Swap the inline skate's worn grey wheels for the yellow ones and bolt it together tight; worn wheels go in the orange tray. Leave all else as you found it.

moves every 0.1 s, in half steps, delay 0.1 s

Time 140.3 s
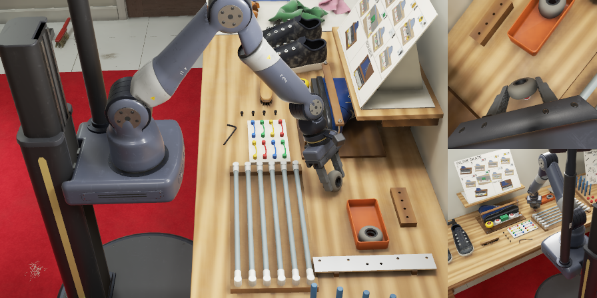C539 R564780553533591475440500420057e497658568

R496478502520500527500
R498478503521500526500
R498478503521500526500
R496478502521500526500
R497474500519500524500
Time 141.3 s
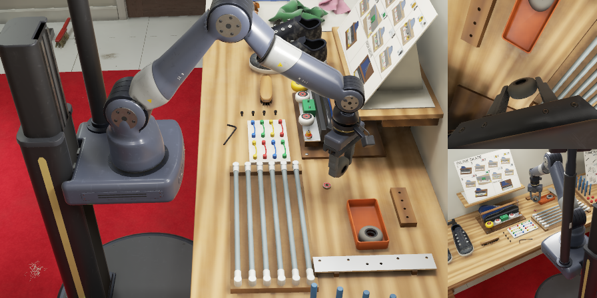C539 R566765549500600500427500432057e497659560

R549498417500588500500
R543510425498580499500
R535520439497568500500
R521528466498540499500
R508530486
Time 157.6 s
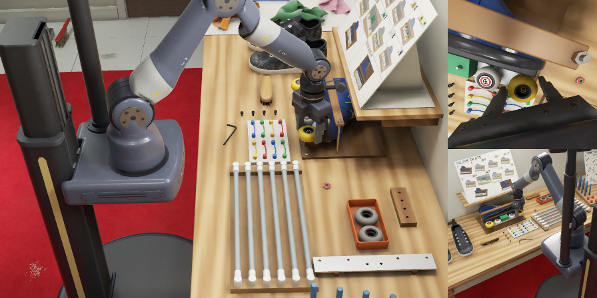C539 R550773596500600500556500417068e492656582

R501464496
R502446487
R504440468500504500466
R510452440500514500500
R515470419500520500500
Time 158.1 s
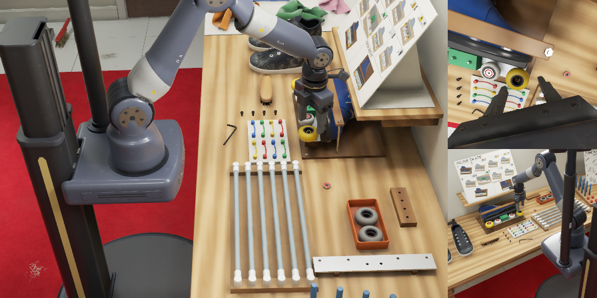C539 R552761591500600500554500416061e487651580

R518488409500520500500
R519502404500522500500
R516516408500524500500
R515532416500522500500
R514554431500516500500
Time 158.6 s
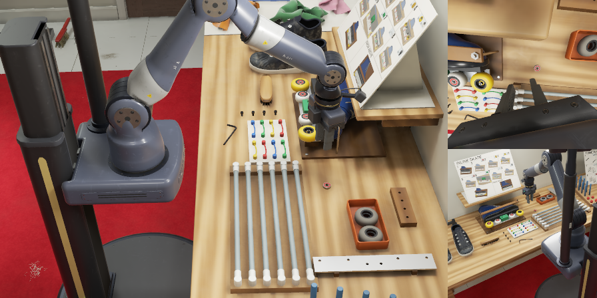C539 R557760566500600501534501406034e489651568

R510570450498508499500
R505572469498504499500
R501562486
R498544496
R497524500
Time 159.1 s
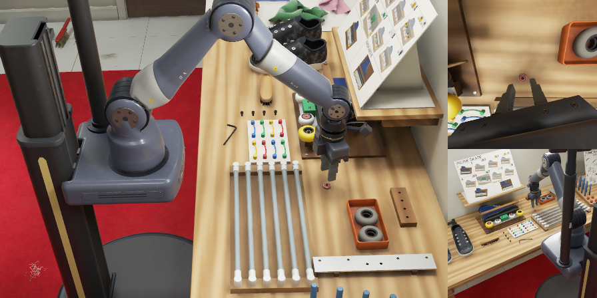C539 R559777556500600500529500404034e498660562

R497510500
hold
hold
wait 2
R500516500
R501532498
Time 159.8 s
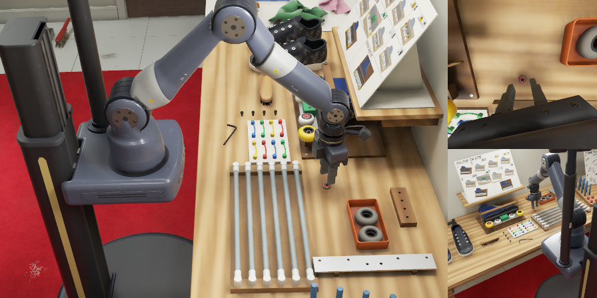C539 R559779556500600500529500404034e499661562

R501536498
R498528499500500500500
R497516500
hold
hold
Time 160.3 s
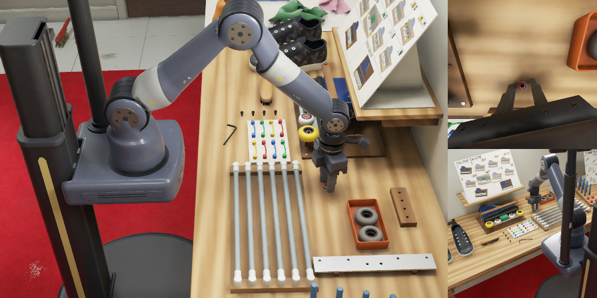C539 R559786556499600500529500404034e503666562

R498500499500500500476
hold
hold
hold
hold
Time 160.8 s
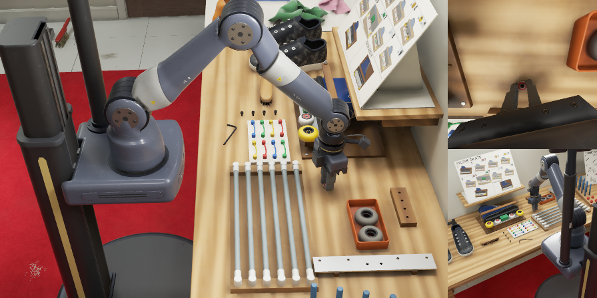C539 R559786556499600500529500404020e503666562

hold
R500488500
R500472500
R498452499
R498436503
R495420514
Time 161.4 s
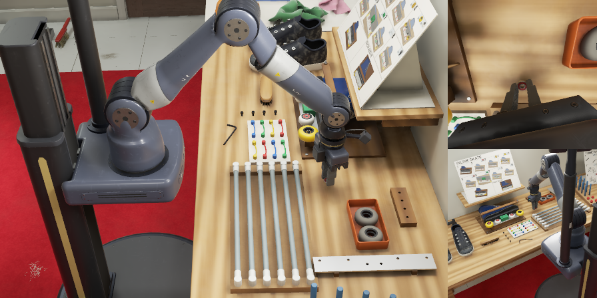C539 R559780556500600500529500404020e500662562

R493418527500498500500
R489428549500490500500
R483446570500482500500
R479468582500478500500
R476486589502478501500
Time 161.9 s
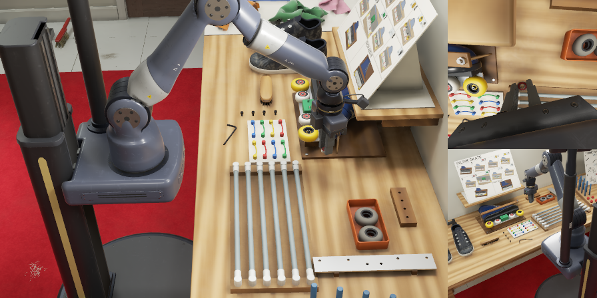C539 R557760567500600500535500406020e489652568

R478496591502480501500
R479502589500480500500
R481510576500482500500
R485516561502486501500
R489524534503492500500
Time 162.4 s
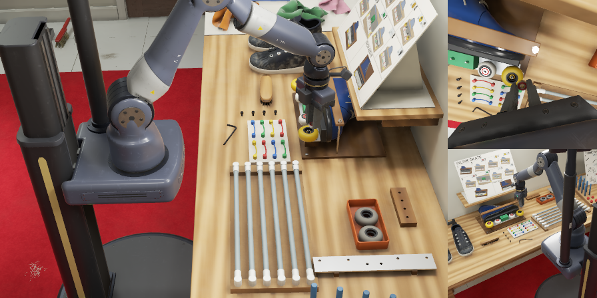C539 R551759591500600499553499415020e486650579

R496526512
R497518500
hold
hold
hold
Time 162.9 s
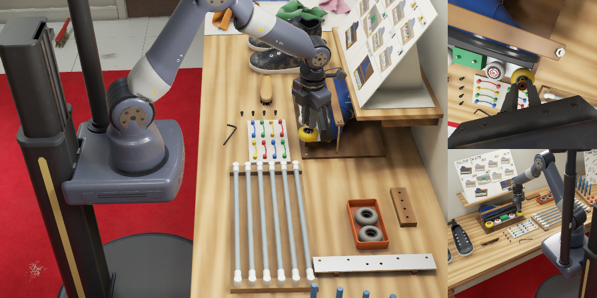C539 R550763596500600500556500417020e487651581

hold
R498508499
R497514498
R497514498
R500512497
hold
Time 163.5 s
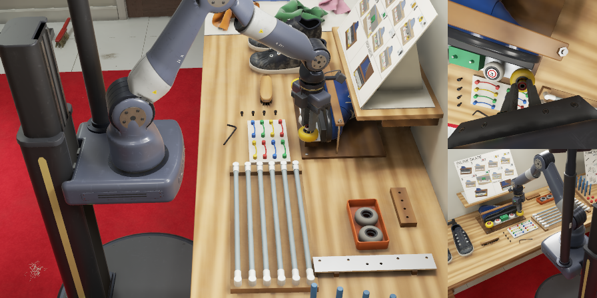C539 R550766595500600500556500417020e488652581

R498504499
R498504499
R498508499
R498510499
R498508499
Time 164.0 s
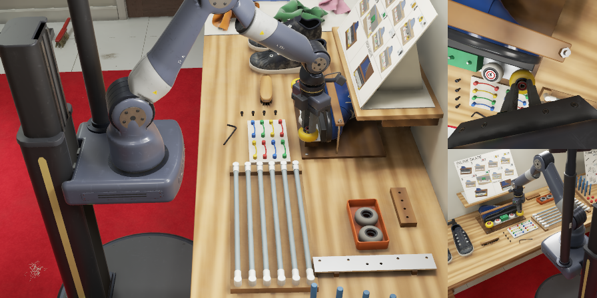C539 R550767595500600500556500417020e489653581

hold
hold
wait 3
R497502498499500502510
hold
hold
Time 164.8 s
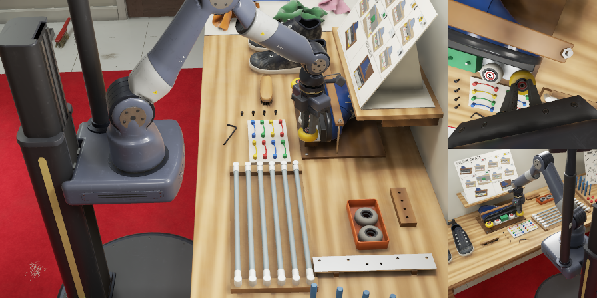C539 R550768595499600500556500417026e489653581

hold
R498498499
R498490499
R498488499501500498482
hold
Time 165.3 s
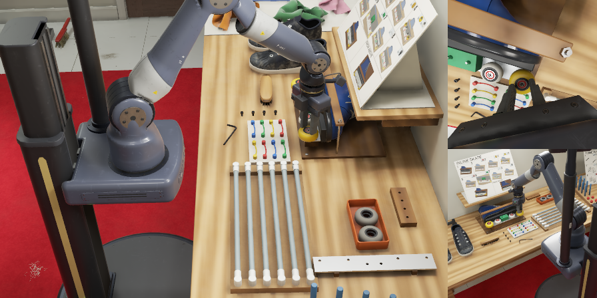C539 R550767595499600500556500417030e489653581

hold
hold
R498504499
R498508499
R498512499
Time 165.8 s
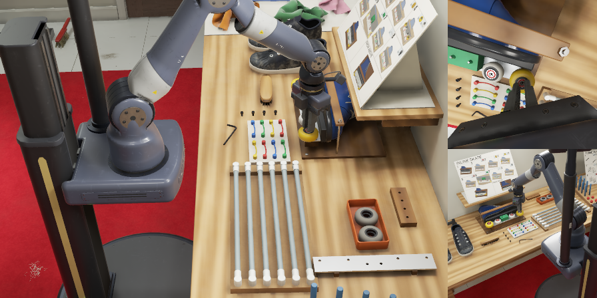C539 R550766595500600500556500417012e488652581

R498512499
R500508500
hold
R498506499
R498506499500500500500
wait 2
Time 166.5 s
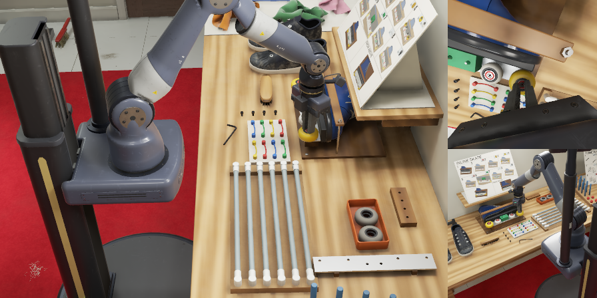C539 R550768595500600500556500417012e489653581

R498498499
R498490499
R500476497
R502466491500500500540
R509470462500506500540
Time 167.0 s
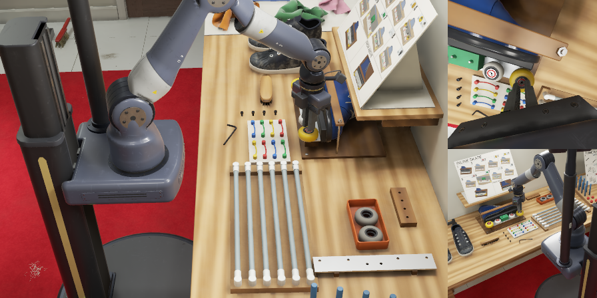C539 R550764595500600500556500417013e488652581

R514480431500512500540
R518492412500514500532
R522500404500514500500
R522502399500516500500
R522502399500516500500
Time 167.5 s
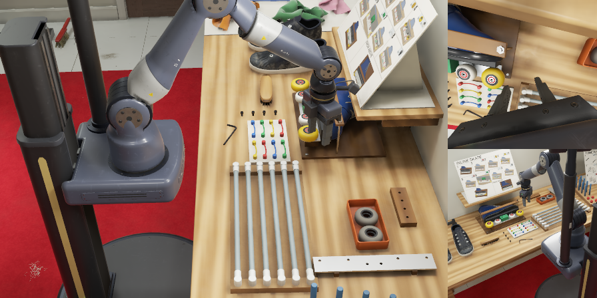C539 R555761574499600500546501411058e488651572

R522502399498514499500
R523502402498514499500
R522500399500516500500
R521502401500516500500
R521502401498516499500
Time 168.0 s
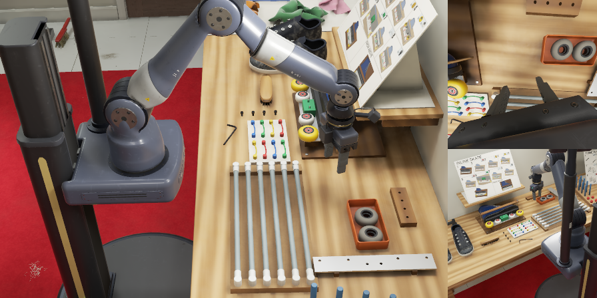C539 R561761547499600501532501405058e492655559

R523502402498516499500
R521500401500514500500
R521502401500514500500
R523502402498516499500
R523502402498516499500
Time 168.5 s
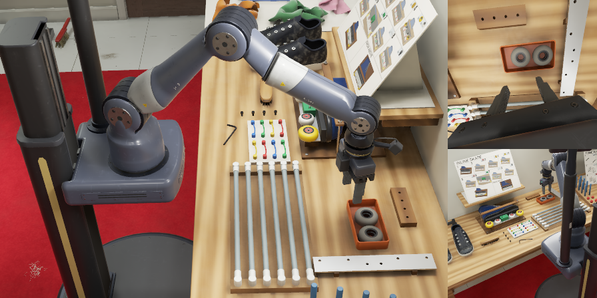C539 R568761519500600501518501402058e497663546

R521502401498514499500
R521504401498516499500
R522514404500518500500
R520528413500516500500
R513548435498510499500
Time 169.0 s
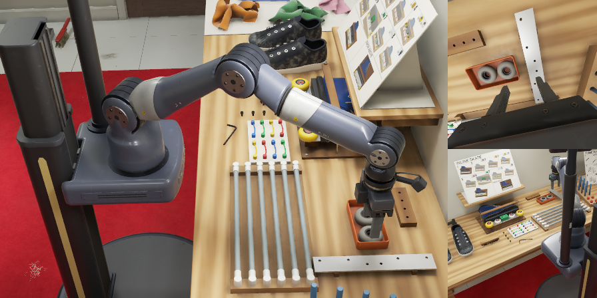C539 R574763492499600501503501400058e503678532

R507560463
R504552485
R501536496
R499516502
R499506502500500500500
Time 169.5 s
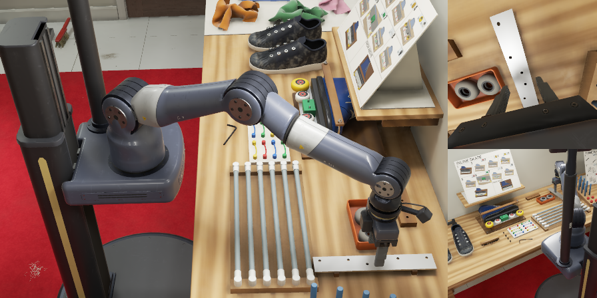C539 R576775485500600500500500400058e506691526

hold
hold
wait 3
R498500503
hold
hold
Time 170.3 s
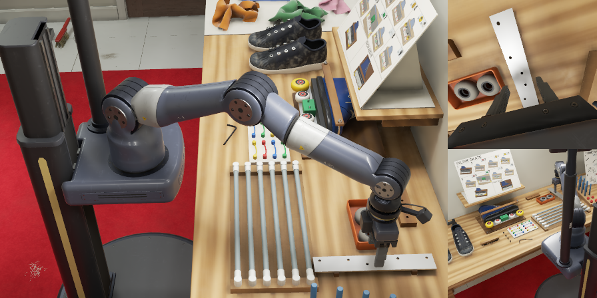C539 R576775485500600500500500400058e506691526

hold
R499512502
R499524502
R499530502
R500530500
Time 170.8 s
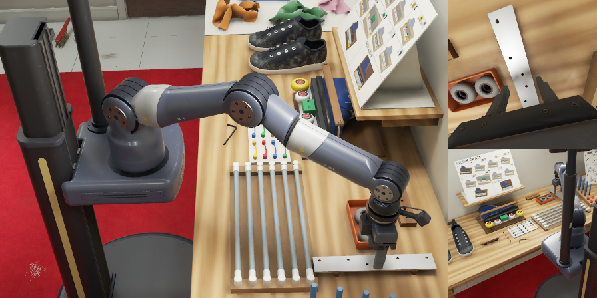C539 R576778485500600500500500400058e507692526

R500526500
R497520500
R497512500
hold
hold
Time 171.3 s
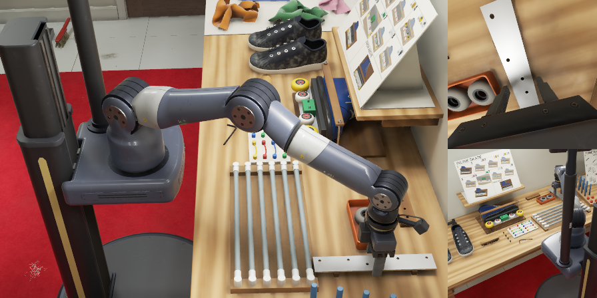C539 R576784485500600500500500400058e508696525

R499500502500500500475
hold
hold
hold
hold
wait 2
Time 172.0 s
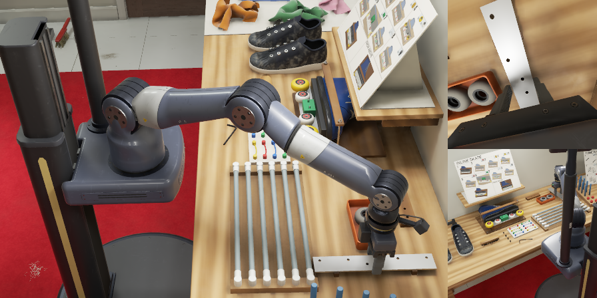C539 R576783485500600500500500400045e508696525

hold
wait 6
R497484500
R497464500
R498438503
R496420509
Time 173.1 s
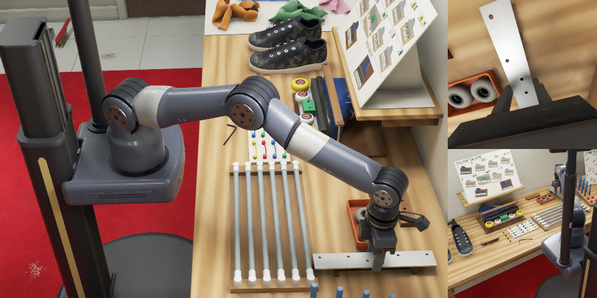C539 R576780485500600500500500400044e507693525

R489404522
R480406537
R468416556
R460434570
R452452584
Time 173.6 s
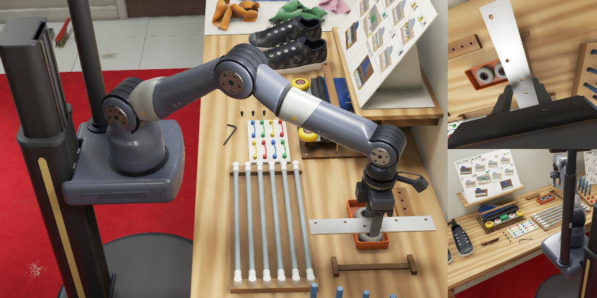C539 R572756493500600500500500400045e501675532

R451470593
R450486595
R448496593
R447500595
R447498598
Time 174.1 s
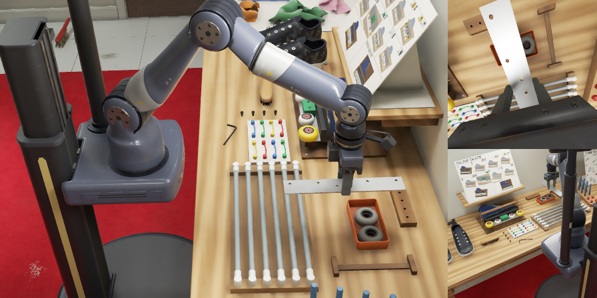C539 R559749518500600500500500400045e488654546

R452498599
R458500601500498500500
R465500601500482500500
R470500605502464501500
R478500603502450501500
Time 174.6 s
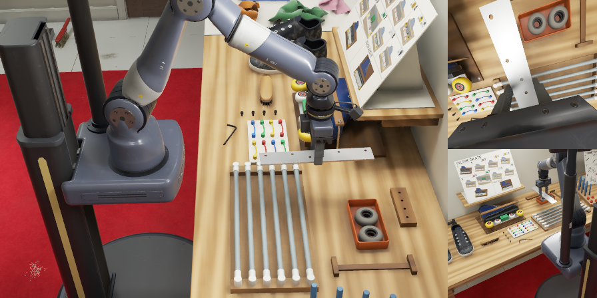C539 R547749546500600500506500400045e478644559

R485500608502442501500
R490500607502440501500
R490500607500440500500
R492500608501442498500
R493500607503442500500
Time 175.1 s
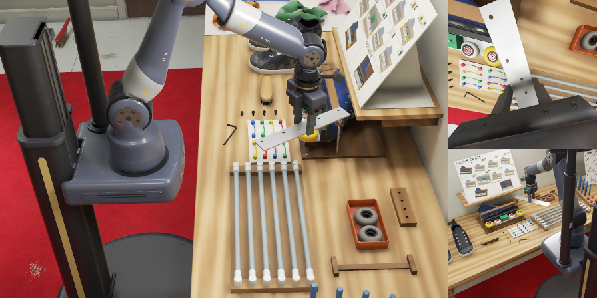C539 R543749575499600499556500417045e474642571

R493500607502440501500
R494500605502442501500
R493502607503442500500
R493502607503442500500
R493506600501442498500
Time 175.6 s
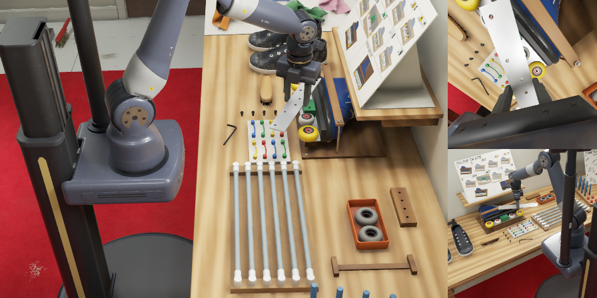C539 R541749605499600500591500460045e475644583

R493514590501446498500
R495530564502462501500
R497544538502482501500
R496544515
R496534505501498498500
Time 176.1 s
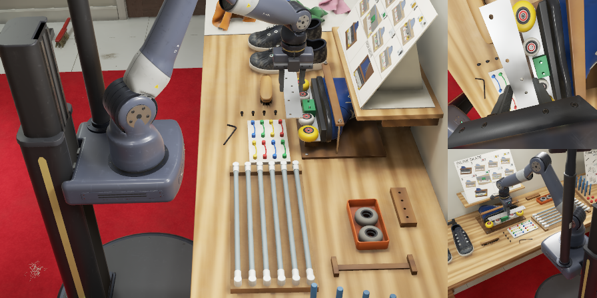C539 R540755626499600500600501499045e479649594

R498518499
R500506497
hold
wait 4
R498500496
hold
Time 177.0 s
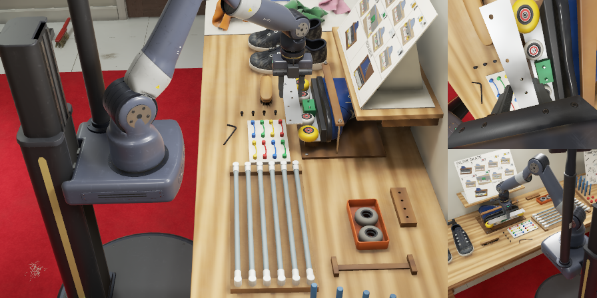C539 R540760627500600500600500500045e481651595

R498500496
hold
hold
R514504498499500494500
R530506500500500490500
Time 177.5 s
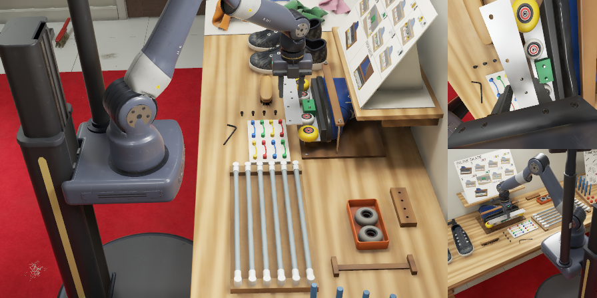C539 R540760627500600500600500500045e481650595

R546508499500500483500
R554510498501500478500
R543514499500500483500
R527518500500500487500
R513518500
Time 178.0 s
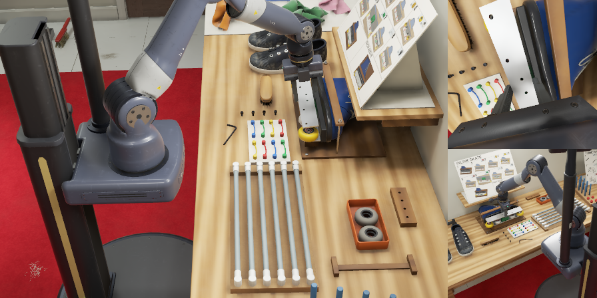C539 R552763627515599500599485500045e484653596

R502518497
R500514497
R500508497
R498504499
R498504499
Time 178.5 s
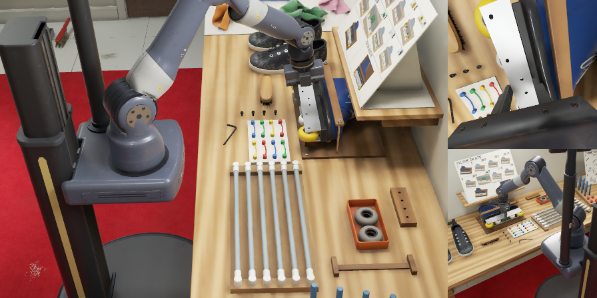C539 R553766627517599500599483500045e486655597

hold
hold
R498500499501500498500
hold
hold
R498502499500500500510
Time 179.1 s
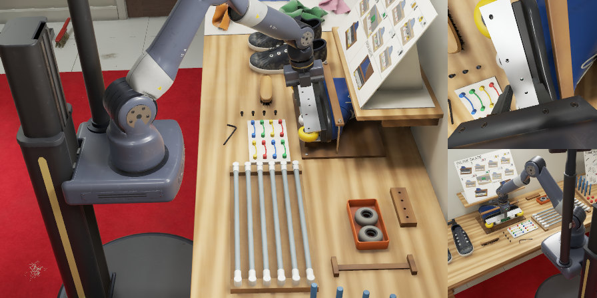C539 R553767627517599500599483500045e486655597

R498502499500500500507
hold
hold
R497498498
R497484498
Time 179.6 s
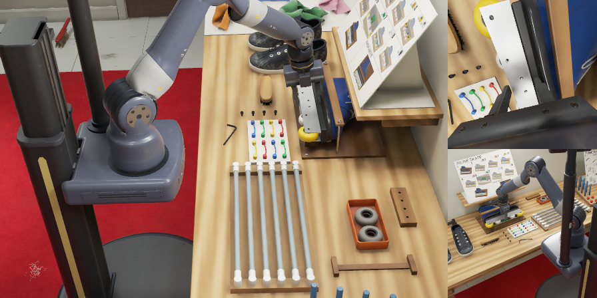C539 R553767627517599500599483500052e486655597

R496472499500502500469
R493472502502508501500
R489480504502514501500
R488488506502522501500
R485492506503530502500
